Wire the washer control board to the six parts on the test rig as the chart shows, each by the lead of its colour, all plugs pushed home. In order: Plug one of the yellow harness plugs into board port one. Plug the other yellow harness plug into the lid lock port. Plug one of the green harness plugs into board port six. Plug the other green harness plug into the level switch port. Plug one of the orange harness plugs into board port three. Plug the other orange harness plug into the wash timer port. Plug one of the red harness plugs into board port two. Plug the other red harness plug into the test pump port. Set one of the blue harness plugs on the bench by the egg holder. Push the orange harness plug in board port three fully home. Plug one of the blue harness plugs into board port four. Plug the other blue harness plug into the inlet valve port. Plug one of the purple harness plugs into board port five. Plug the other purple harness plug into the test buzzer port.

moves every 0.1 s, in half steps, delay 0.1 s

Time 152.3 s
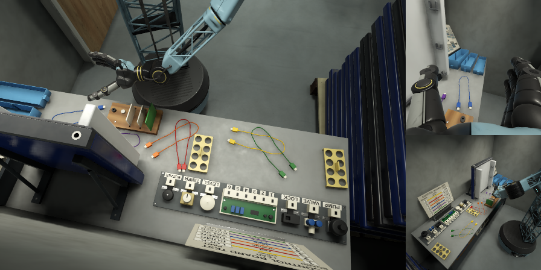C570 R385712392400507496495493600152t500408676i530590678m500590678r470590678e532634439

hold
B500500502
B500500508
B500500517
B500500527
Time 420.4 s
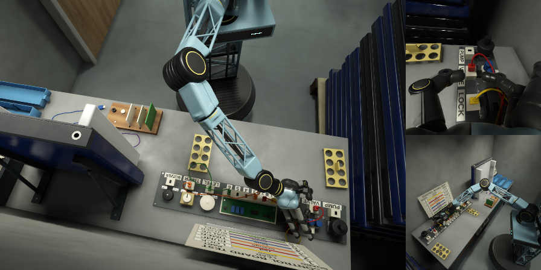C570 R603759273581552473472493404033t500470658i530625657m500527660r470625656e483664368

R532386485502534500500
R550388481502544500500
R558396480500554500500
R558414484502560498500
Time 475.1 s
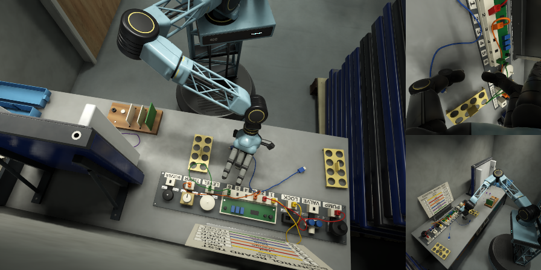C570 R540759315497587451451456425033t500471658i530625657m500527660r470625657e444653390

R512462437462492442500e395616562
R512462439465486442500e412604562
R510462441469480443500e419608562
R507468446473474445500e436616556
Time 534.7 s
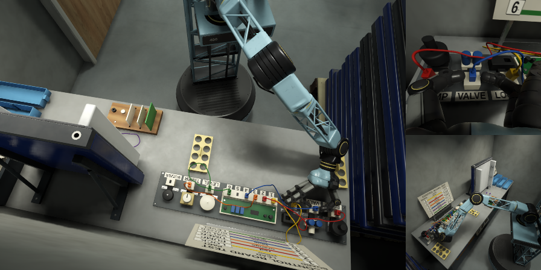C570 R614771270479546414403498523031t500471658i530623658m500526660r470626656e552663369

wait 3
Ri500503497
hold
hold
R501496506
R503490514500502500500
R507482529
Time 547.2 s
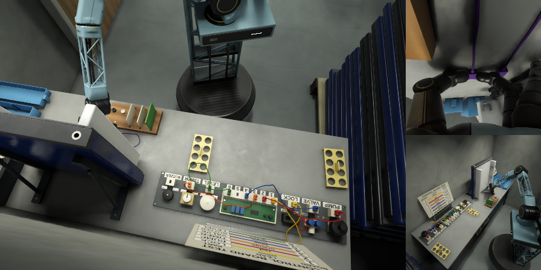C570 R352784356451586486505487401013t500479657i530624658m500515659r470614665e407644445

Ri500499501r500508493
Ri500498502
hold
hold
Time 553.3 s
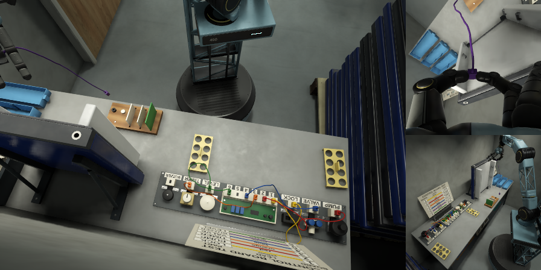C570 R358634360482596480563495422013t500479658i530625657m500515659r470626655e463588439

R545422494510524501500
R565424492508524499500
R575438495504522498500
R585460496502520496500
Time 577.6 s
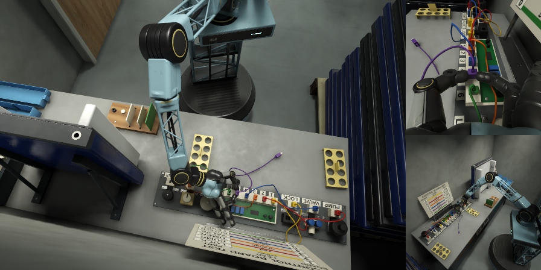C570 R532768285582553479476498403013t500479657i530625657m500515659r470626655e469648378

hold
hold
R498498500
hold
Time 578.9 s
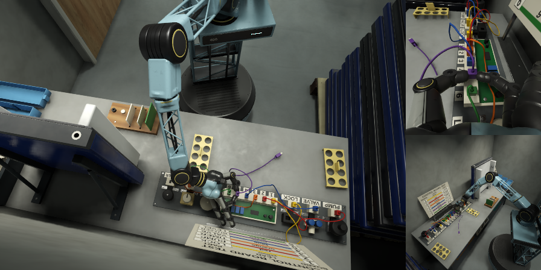C570 R532768284582553477475497403013t500479657i530625657m500515659r470626655e469648378

hold
hold
R500500500
hold
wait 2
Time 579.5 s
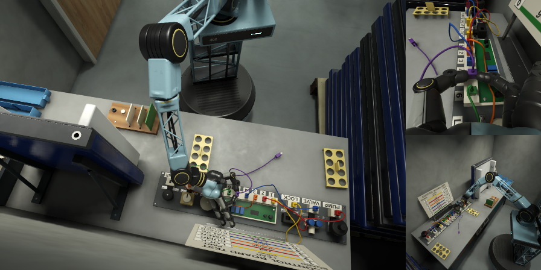C570 R532768284582553477475497403013t500479657i530625657m500515659r470626655e469648378

R500506500
R500510500
R500514500
R500500500500500500500
R500500500
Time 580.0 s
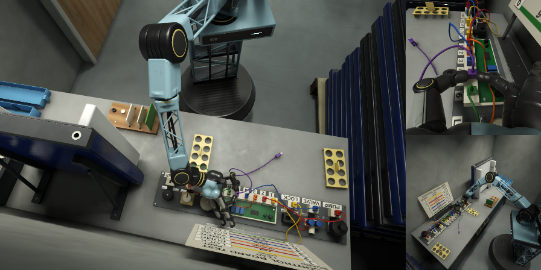C570 R532768284582553477475497403013t500479657i530625657m500515659r470626655e469648378

hold
hold
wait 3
R500494500500498498500
R498488500
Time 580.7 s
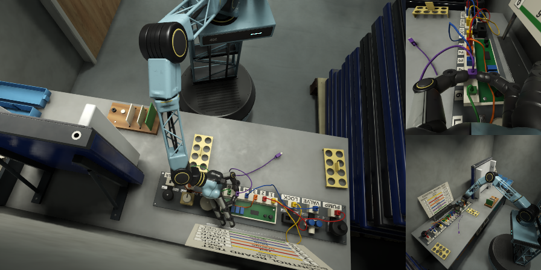C570 R532768284581554477475497403013t500479657i530625657m500515659r470626655e469648378

hold
R498496500
R500500500500500498500
hold
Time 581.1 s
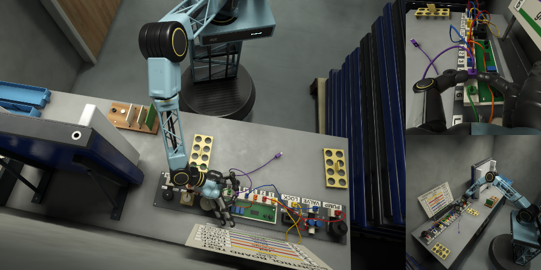C570 R532767284582553478476497403013t500479657i530625657m500515659r470626655e469647378

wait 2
R502500502
R504504502
R506508503500500502500
R504512502
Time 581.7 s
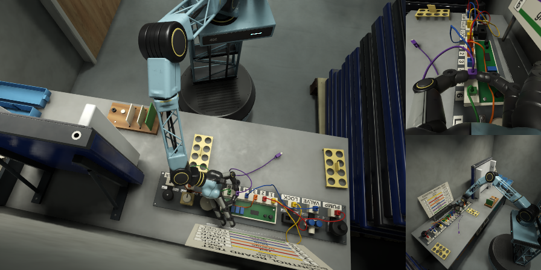C570 R532767284582553478476497403013t500479657i530625657m500515659r470626655e469647378

R502512500
R500512500
R502512500
R500498500
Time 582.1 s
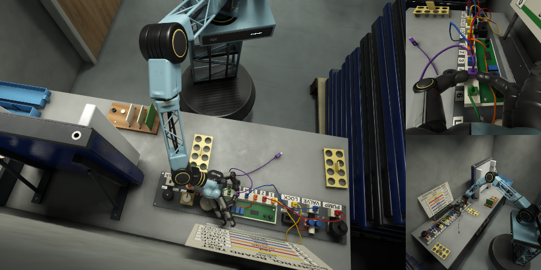C570 R532769284581554478476497403013t500479657i530625657m500515659r470626655e469648378

hold
hold
hold
hold
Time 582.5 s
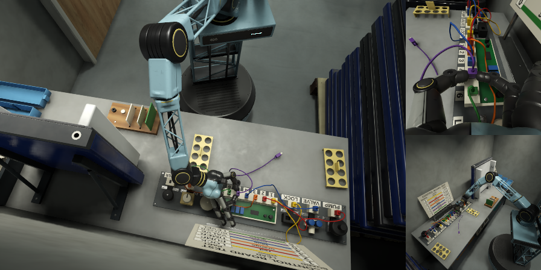C570 R532769284581554478476497403013t500479658i530625657m500515660r470626655e470648378

hold
R502504500
R502508500
R502512500
R502514500
R502514500
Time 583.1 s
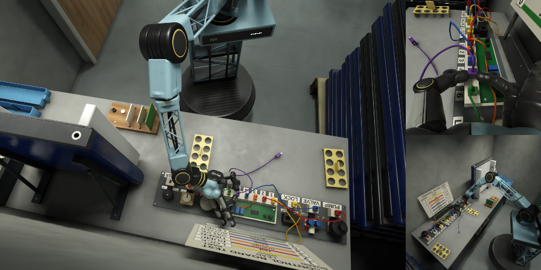C570 R532769284581554478476497403013t500479658i530625657m500515660r470626655e469648378

R500500500500500500500
R500500500500500498500
hold
hold
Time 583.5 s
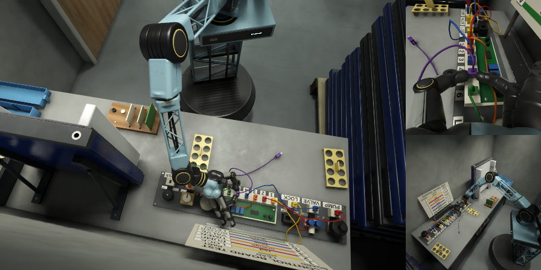C570 R532770284581555478475497403013t500479658i530625657m500515660r470626655e470648378

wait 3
R502504500
R502510500
R504514500
R504518500
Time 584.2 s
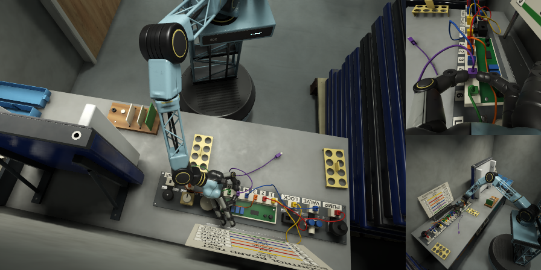C570 R532770284581554477475497403013t500479658i530625657m500515660r470626655e469648378

R504522498
R504524498
R504526498
R504520498
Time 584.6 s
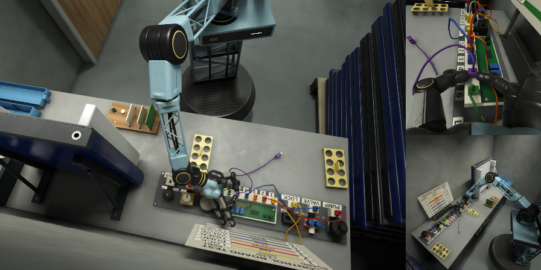C570 R532771284581554477475497403013t500479657i530625657m500515659r470626655e469649377

hold
hold
R502508500
R500498500
R502496500
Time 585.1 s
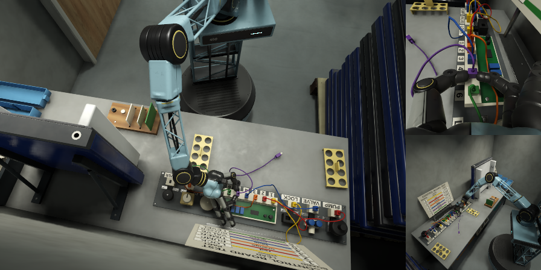C570 R532771284580555477475497403013t500479657i530625657m500515660r470626655e469649377

R502496500
hold
hold
hold
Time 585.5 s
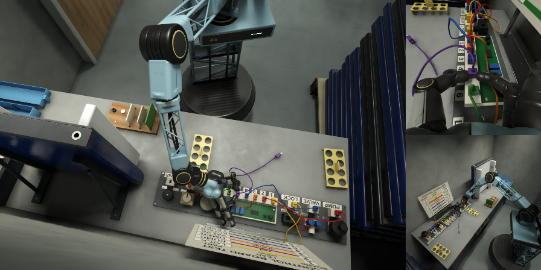C570 R532771284581555477475497403013t500479658i530625657m500515660r470626655e469649378

hold
hold
Rt500513493m500479488
Rt500504498m500493497
Rt500499500m500499500
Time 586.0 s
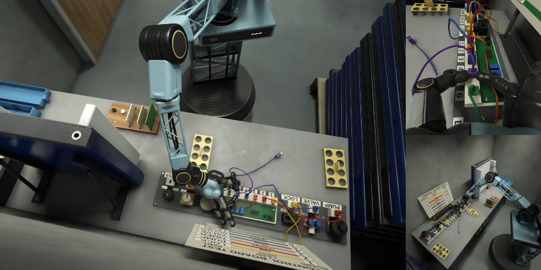C570 R533771284581555477475497403013t500479658i530625657m500515660r470626655e469649378

Rm500501500
Rt500499499
Rm500500499
Rt500497499m500503499
Rt500493500m500508499
Rt500491500m500512499r500499501
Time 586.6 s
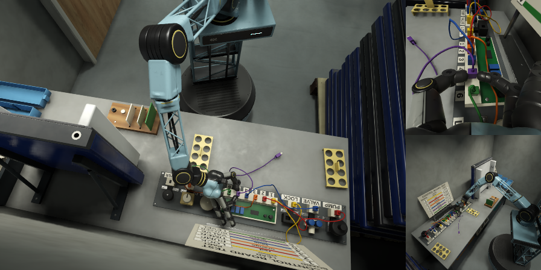C570 R533770284581554477475497403018t500477658i530625657m500518660r470626655e469649378

Rt500495500m500508500
hold
Rr500499501
hold
Rt500501501
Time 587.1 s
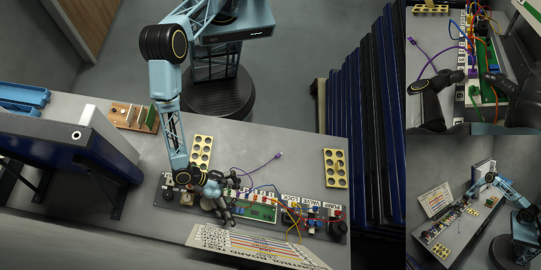C570 R533770284581554477475497403035t500470657i530625657m500528660r470625657e469649378

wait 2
R494498501
R486492503
R471482507
R463470510
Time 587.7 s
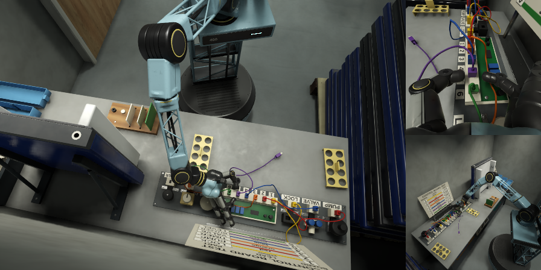C570 R531769285581554477475497403034t500471658i530625657m500528660r470625657e469648378

R454450514502500498500
R458434518506500499500
R474422524514504499500
R497414528524506500500
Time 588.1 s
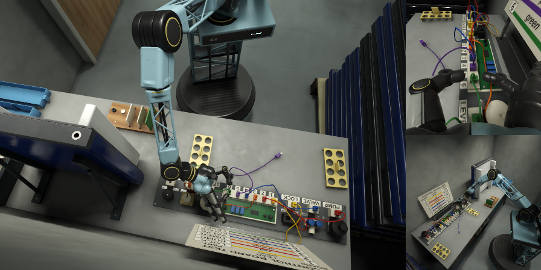C570 R522759288581554478474500403034t500471658i530625657m500528660r470625657e465641383

R529410537536512500500
R550412543546516499500
R566418549554520499500
R572426549558524502500
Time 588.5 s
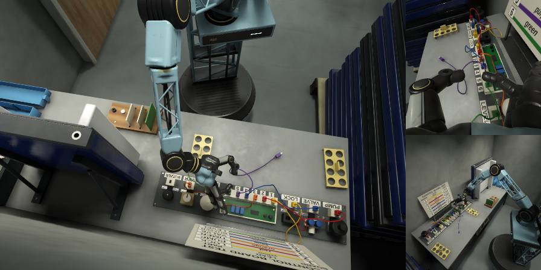C570 R528742296580558485465525410034t500471658i530625657m500528660r470625657e473624389

R573436551560528504500
R567446551560528504500
R562456548558530506500
R556466546558532506500
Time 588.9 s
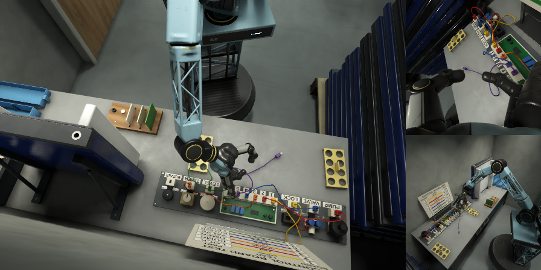C570 R541730306577564494448556435034t500471658i530625657m500528660r470625657e489609395

R554478545558532508500
R548490541555532509500
R547502537555534511500
R545510535553536511500
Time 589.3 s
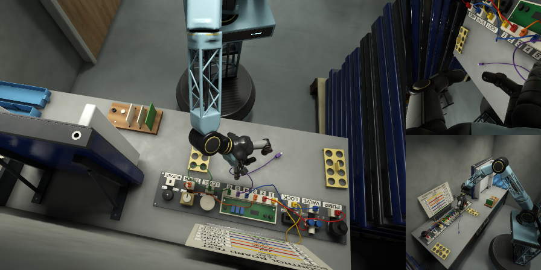C570 R552726315573569502434571475034t500471658i530625657m500528660r470625657e501602399

R543520532553536513500
R541530530553534515500
R543540528552534519500
R542550526550536521500
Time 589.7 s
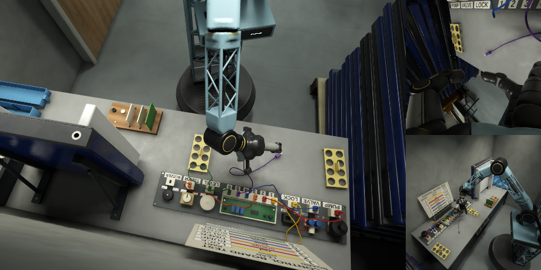C570 R560730321568573511427565519034t500471658i530625657m500528660r470625657e512601398

R544560524548536525500
R544568524548536527500
R548574523545534531500
R548580521543534534500
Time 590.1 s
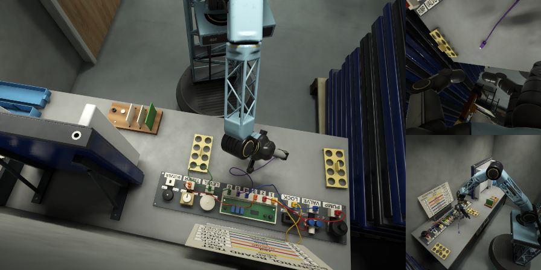C570 R569743326559578520428540557034t500471658i530625657m500528660r470625657e525606394

R550586519540534538500e601556474
R549592517536532538500e603564474
R545592516529526533500
R535588511521522528500
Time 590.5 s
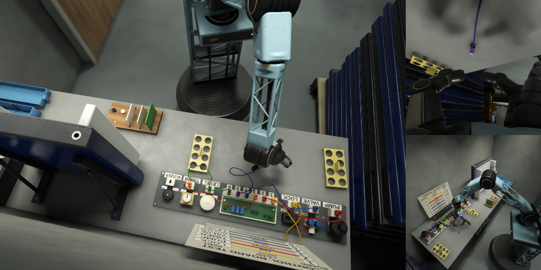C570 R578760330545584531438504579034t500471658i530625657m500528660r470625657e543617388

R525574509514514519500
R518560506509508513500
R508540503503504506500
R502524502
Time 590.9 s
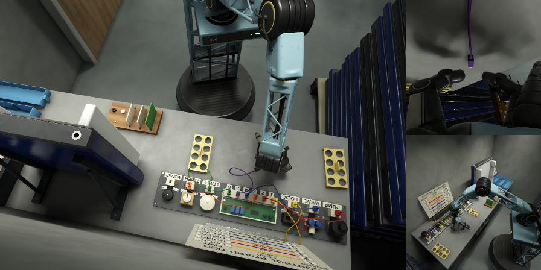C570 R583775332537585536446488583034t500471658i530625657m500528660r470625657e554629384

R500510500
hold
hold
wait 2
R502504500500498500500
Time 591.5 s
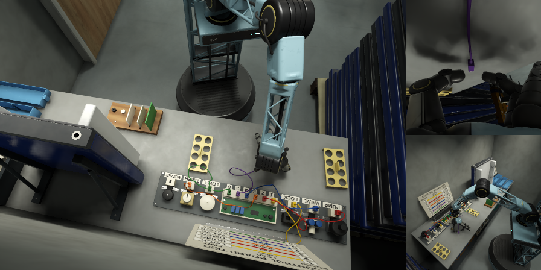C570 R583777332537586536446488584034t500471658i530625657m500528660r470625657e555631383

R504506498500496500500
R504510498
R502510498
R500512500
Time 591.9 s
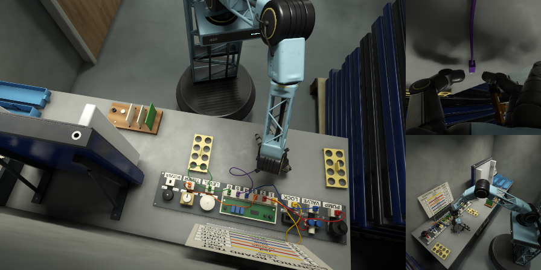C570 R584778332537586537445488583034t500471658i530625657m500528660r470625657e556633382

R500512500
R500512500
R500512500
R500512502
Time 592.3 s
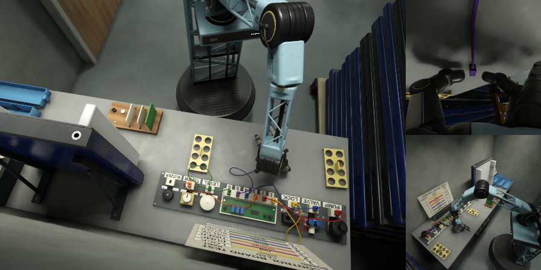C570 R584781331537586536445488583034t500471658i530625657m500528660r470625657e556634381

R500512502
R500512500
R500512500
R500512500
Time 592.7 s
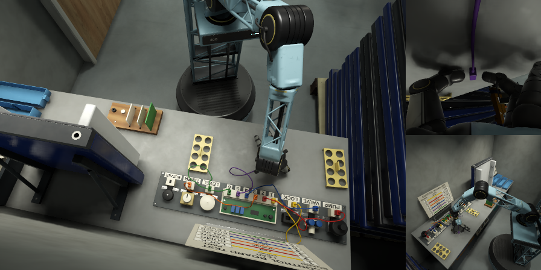C570 R584783332537586536445488583034t500471658i530625657m500528660r470625657e556636381

R500500500
Rt500499501
hold
hold
hold
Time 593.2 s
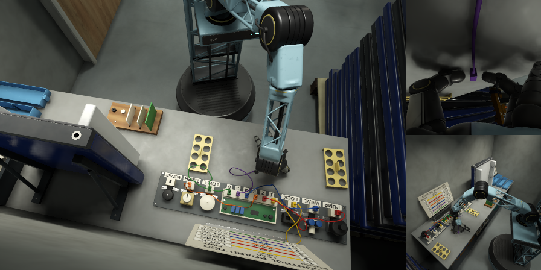C570 R584783331537586536445489583034t500471658i530625657m500528660r470625657e556636380

hold
Rt500501500m500499500
R498500502t500504500m500496500
R498498502m500495500
Rt500504500m500495500
Rt500503500m500495500
Rt500503500m500495500
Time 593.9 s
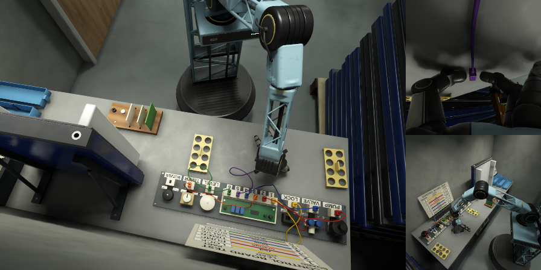C570 R584783332537586536445489583026t500474658i530625657m500523660r470625657e556636381

Rt500503500m500495500
Rt500503500m500495500
Rt500504500m500495501
Rt500504500m500495501
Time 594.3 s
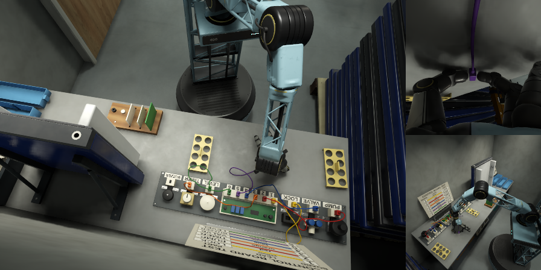C570 R584783332537586536445488583016t500478658i530625657m500517660r470625657e556636381

Rt500504500m500495500
Rt500502499m500496498
Rt500508495i500497503m500485491r500495505
Rt500515490i500493506m500476483r500493506
Rt500517488i500491508m500473480r500493506
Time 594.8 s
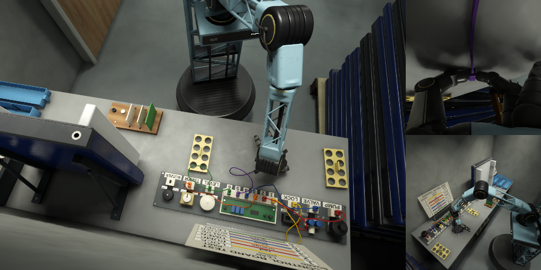C570 R584783332537586536445488583010t500480659i530625657m500514660r470625657e556636381

Ri500492506m500474482r500492506
Rt500518490i500492506m500472482r500492506
R500498500i500494505r500492506
Ri500496503r500492505
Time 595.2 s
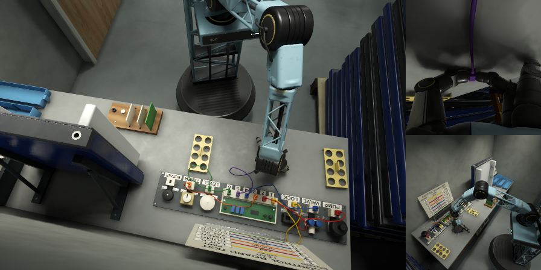C570 R583783332537586536445488583007t500482657i530613667m500512659r470614666e556636381

Rt500518489m500472481r500492505
R500500500i500497502r500493504
Rr500493504
hold
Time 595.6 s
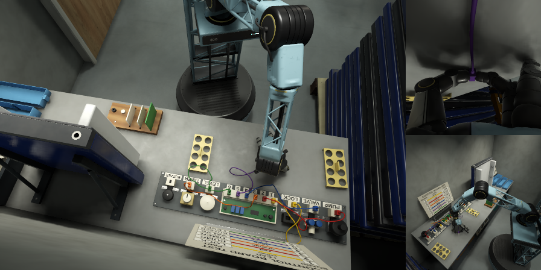C570 R584783332536586537445488583007t500482657i530611668m500512659r470605672e556636381

Rr500496502
hold
Ri500497502r500497501
hold
Rr500497501
R500496500
R500490500498500498500
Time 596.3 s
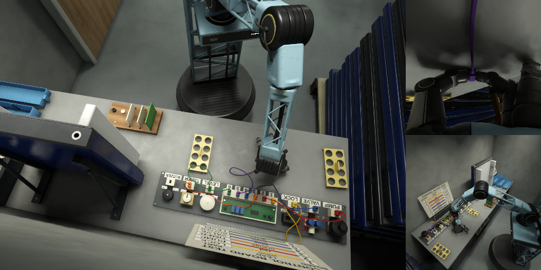C570 R584783332536586537445488583007t500482657i530611669m500512659r470597676e556636381

R498480502496500500500
R492466503494498503500
R483450506491494509500i500498501r500499500
R475434512486488515500
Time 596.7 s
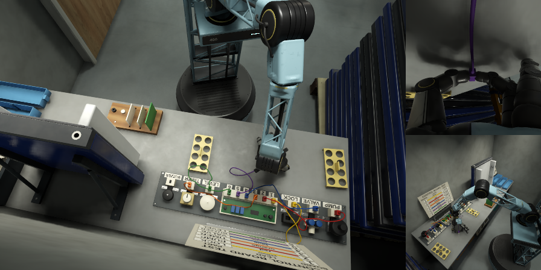C570 R583779332536587535445490583007t500482657i530608670m500512659r470596676e556632383

R462422518482484520500
R447414523475480528500i500497502
R433416526469478533500
R421426526462474536500
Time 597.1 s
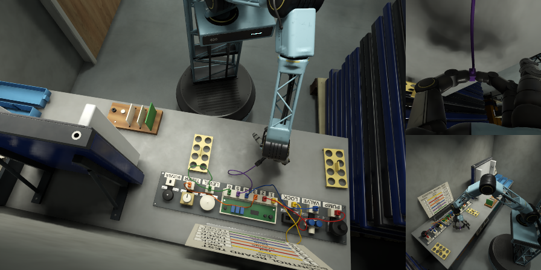C570 R575765335522594526438492578007t500482657i530606671m500512659r470594676e560616395

R411438525460470540500
R403450525458470540500i500501499
R400464520454470538500
R392476515452470535500i500500499
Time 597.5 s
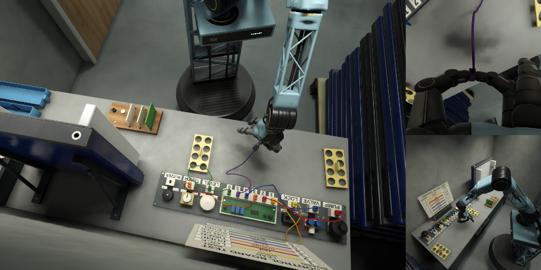C570 R558752340495600501426496567007t500482657i530603673m500512659r470594676e565599417

R391484507450470533500i500498501
R396488500453472530500i500496502
R400490494455474526500i500495503
R405492487457476524500
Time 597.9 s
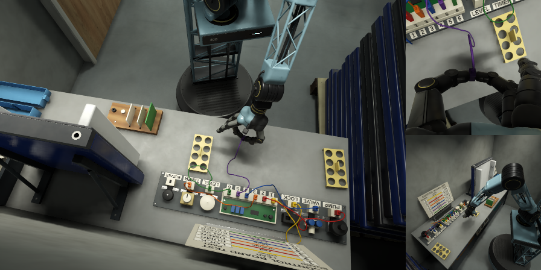C570 R536749341479592467415499552007t500482657i530602673m500512659r470595676e569592429

R407494483458478520500e524526478
R410496479458478518500
R410498475460478514500
R412498473461480512500
